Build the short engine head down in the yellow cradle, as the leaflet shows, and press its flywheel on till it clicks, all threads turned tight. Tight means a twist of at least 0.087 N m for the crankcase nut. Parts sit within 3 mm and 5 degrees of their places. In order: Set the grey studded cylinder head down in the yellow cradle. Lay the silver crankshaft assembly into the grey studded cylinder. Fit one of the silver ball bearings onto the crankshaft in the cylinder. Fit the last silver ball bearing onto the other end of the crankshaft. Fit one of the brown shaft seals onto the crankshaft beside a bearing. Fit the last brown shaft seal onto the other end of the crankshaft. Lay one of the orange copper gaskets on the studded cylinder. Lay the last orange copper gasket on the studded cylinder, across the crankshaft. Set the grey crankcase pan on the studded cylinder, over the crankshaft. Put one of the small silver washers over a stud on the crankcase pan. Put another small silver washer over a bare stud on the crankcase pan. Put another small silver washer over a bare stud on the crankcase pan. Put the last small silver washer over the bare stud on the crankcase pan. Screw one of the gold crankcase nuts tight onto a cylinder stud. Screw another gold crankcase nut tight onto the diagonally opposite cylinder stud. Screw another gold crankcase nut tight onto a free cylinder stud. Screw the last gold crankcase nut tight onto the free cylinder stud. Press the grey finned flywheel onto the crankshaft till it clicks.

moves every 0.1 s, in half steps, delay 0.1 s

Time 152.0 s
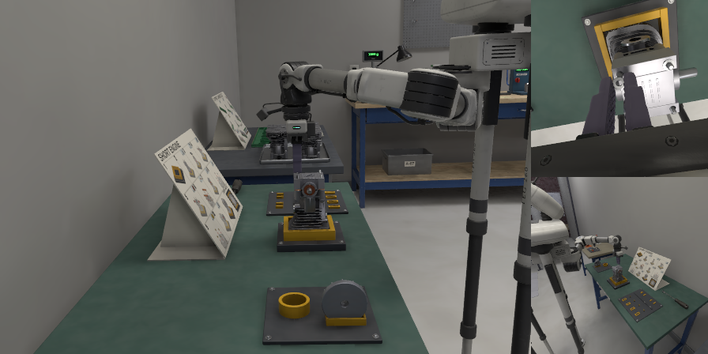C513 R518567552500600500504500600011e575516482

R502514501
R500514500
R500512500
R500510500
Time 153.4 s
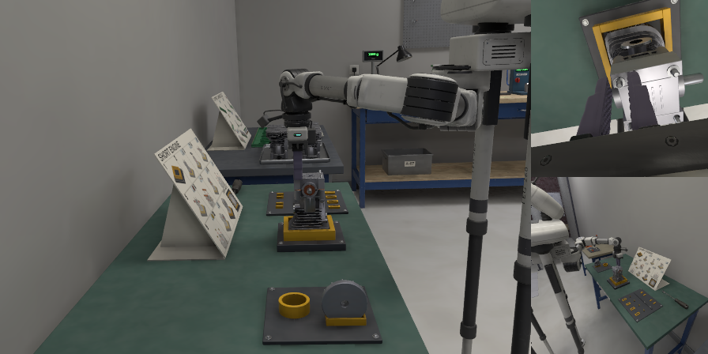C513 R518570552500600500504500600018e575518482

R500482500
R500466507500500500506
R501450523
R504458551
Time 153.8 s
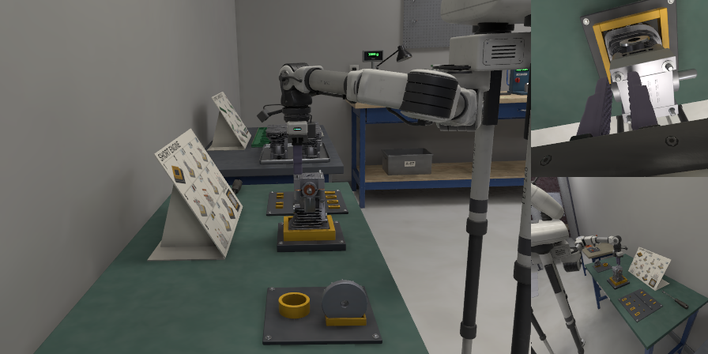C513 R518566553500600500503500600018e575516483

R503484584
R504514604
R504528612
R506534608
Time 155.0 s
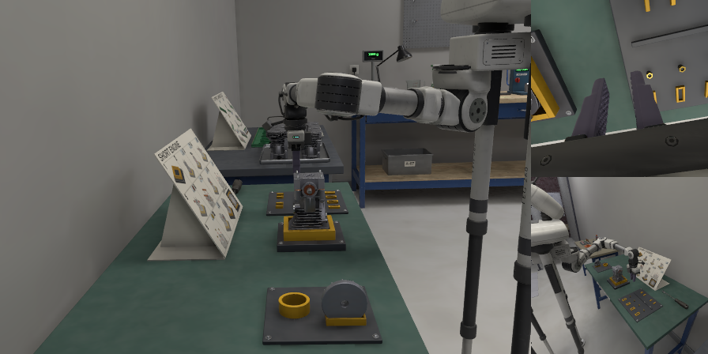C513 R520582612500600499503501600024e539517522

R505548603
R505548603
R503548602
R503552594
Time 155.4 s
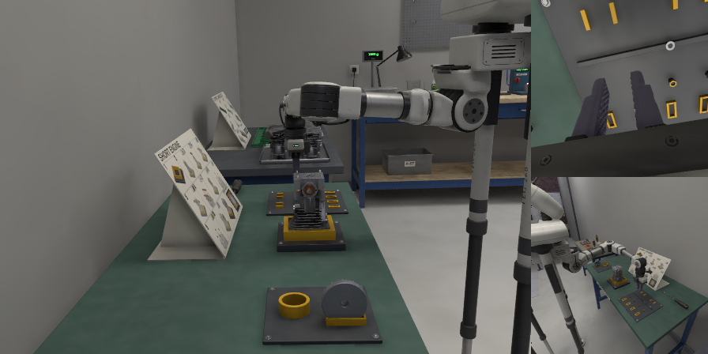C513 R521592633501600499503501600024e531522541

R503554580
R503552556
R501542527
R498526506
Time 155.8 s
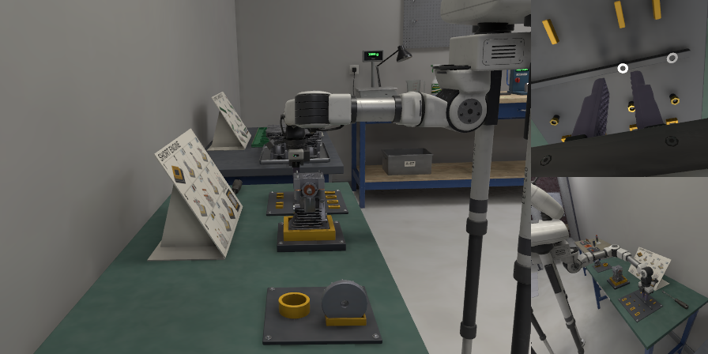C513 R522604648500600499503501600024e529529559

hold
R500502500
hold
hold
R500512500502502501497
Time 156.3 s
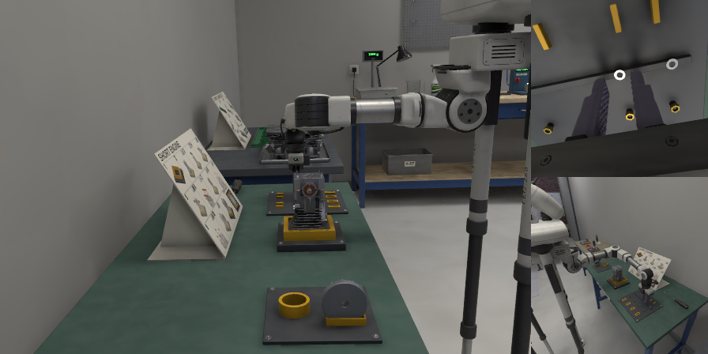C513 R522605648500600500503500600024e529530559

R499522502
R499526502
R499522502500500500497
hold
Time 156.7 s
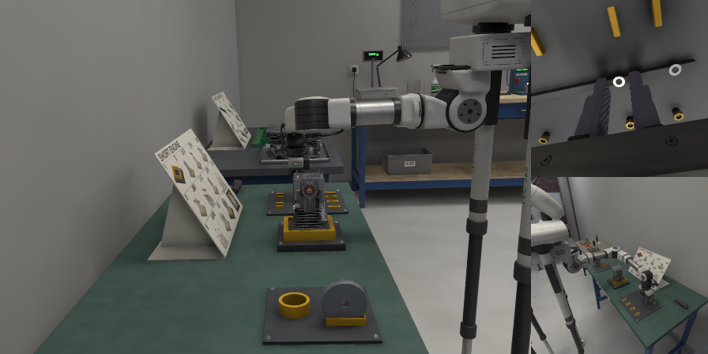C513 R522609648500600500504500600019e529532559

hold
R500502500500500500497e500508500
hold
R500502500500500500497
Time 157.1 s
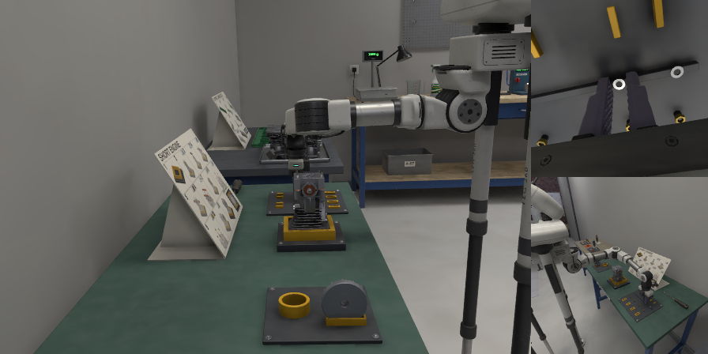C513 R522610648500600500504500600016e529533559

hold
R500502500500500500497
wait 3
R500490500
R502476497
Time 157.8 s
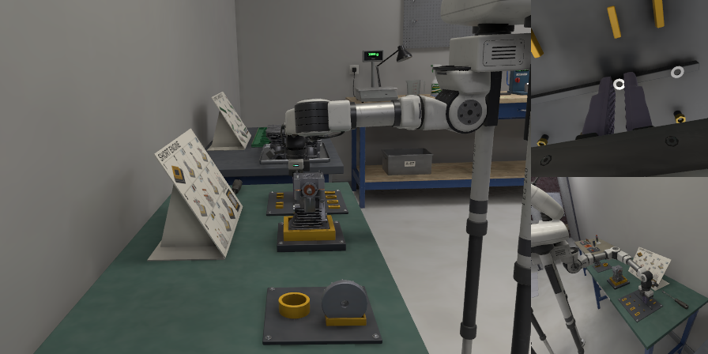C513 R522610648500600500504500600012e529533559

R502456479
R505442457
R505440429
R509444409
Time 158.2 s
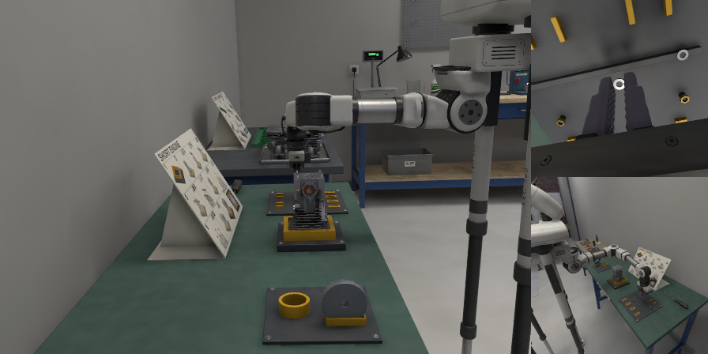C513 R522601642499600500504500600012e529529555

R510448400
R510448400
R510448400
R511448399
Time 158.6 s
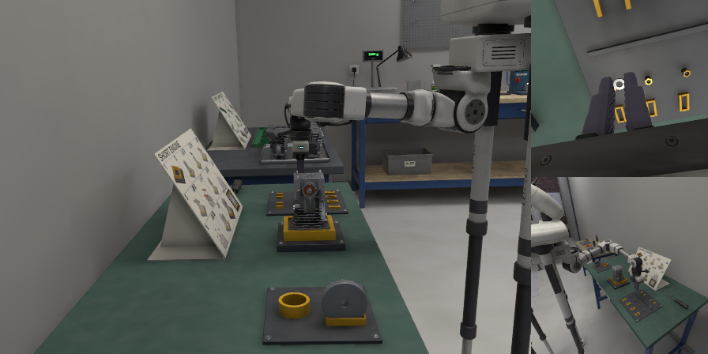C513 R525588620499600501504499600012e535520530

R511448399
R511448399
R510448400
R510448400
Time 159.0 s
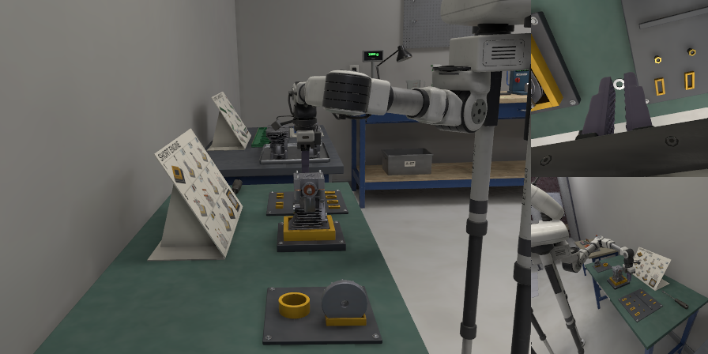C513 R527579602499600501504499600012e542515515

R510448400
R511448399
R510452397
R510456397
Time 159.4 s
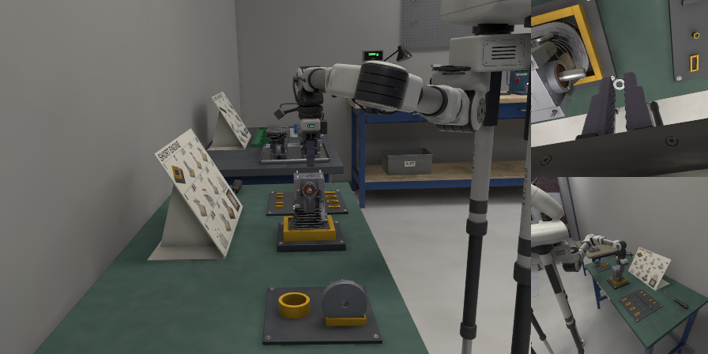C513 R529568582499600501504499600012e557512498

R512464394
R510472393
R510488400
R507502415
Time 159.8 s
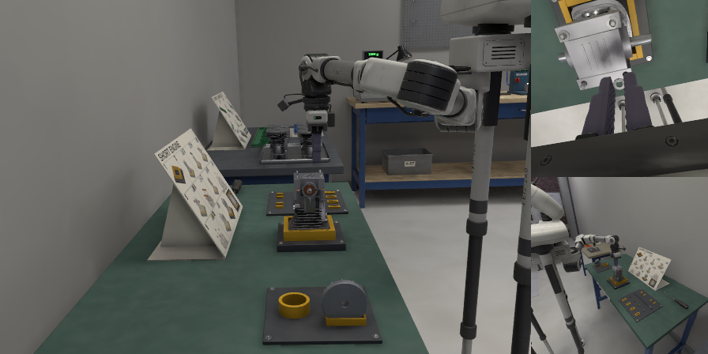C513 R531561561499600501504499600012e575512484

R505516447
R501522477
R502518497
R500508500
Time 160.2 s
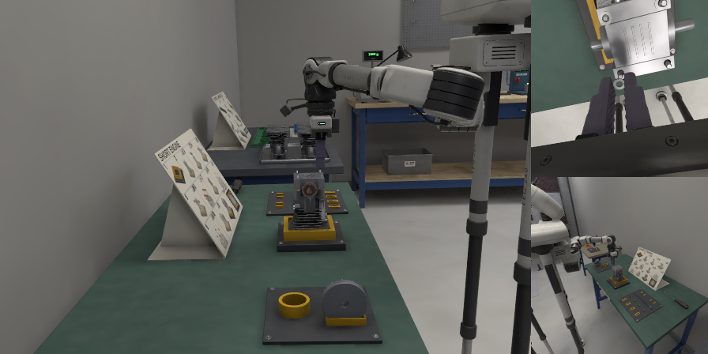C513 R532565551500600501505499600012e585516478

hold
hold
R499506502
R501514503497498501500
R502518501
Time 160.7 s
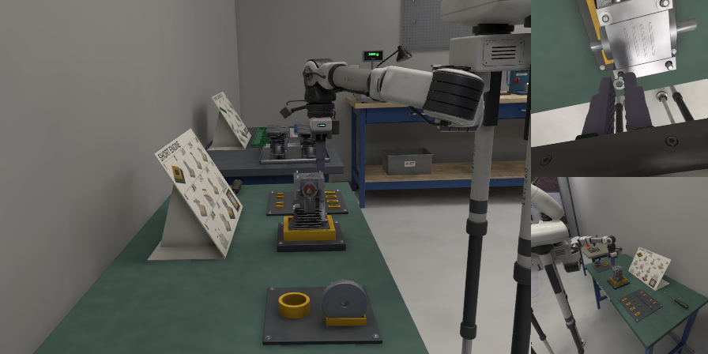C513 R532565551500600501504499600012e585516478

R502516501
R500514500
R500512500
R500510500
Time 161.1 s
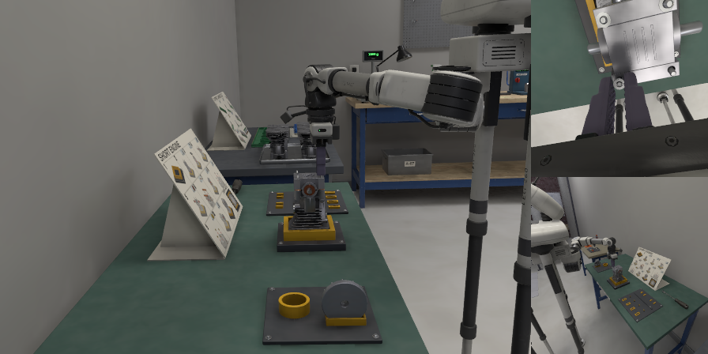C513 R532569552500600499504501600012e584517478

R500510500
R500510500
hold
hold
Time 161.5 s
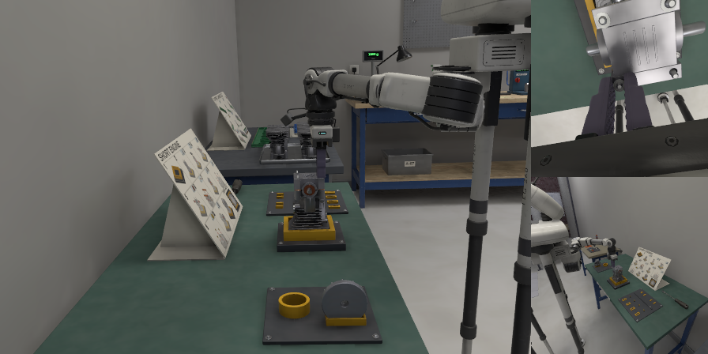C513 R533570552500600499504501600012e584518478

hold
R498502499500500500507
hold
hold
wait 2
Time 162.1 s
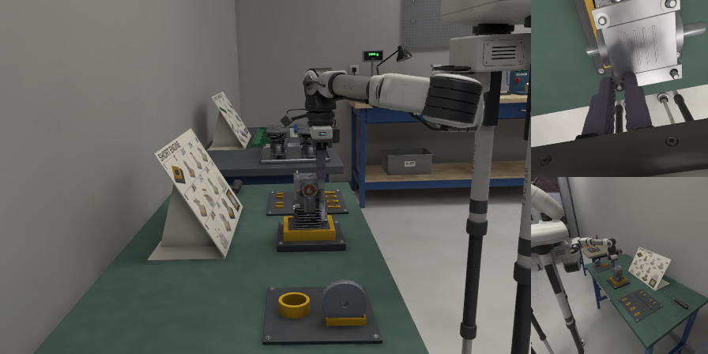C513 R533570552500600500504500600012e584518478

hold
R500500500
R500488500
R499474504500500500506
R498456518
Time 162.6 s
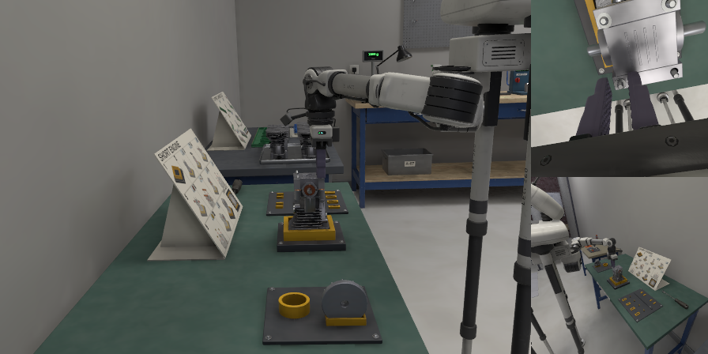C513 R532569552500600500504500600019e584518478

R497452537
R494472569
R491502598
R491522612
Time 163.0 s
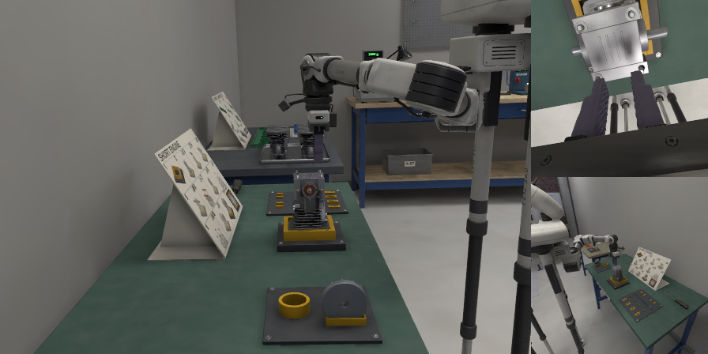C513 R532562561500600500504500600025e578513482

R489530611
R490536610
R491540608
R490542607
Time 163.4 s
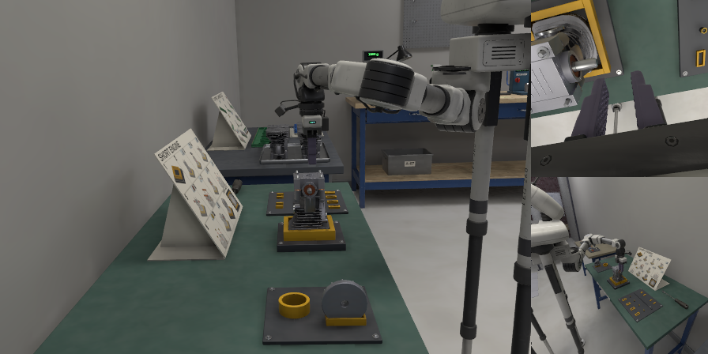C513 R529569587500600499504501600025e554511500

R490542607
R490542607
R490542607
R490542607
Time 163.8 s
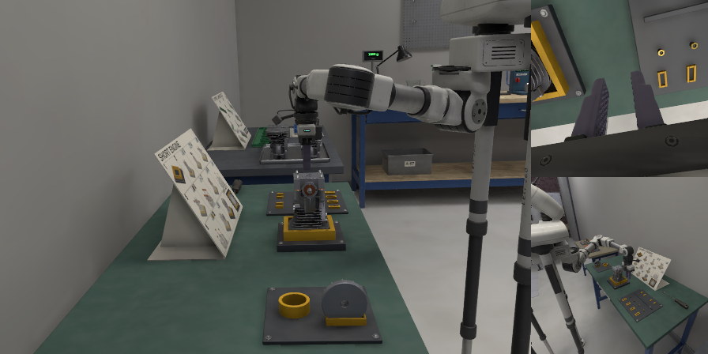C513 R527577605500600499503501600025e543513515

R490542607
R490542607
R490544607
R490544607
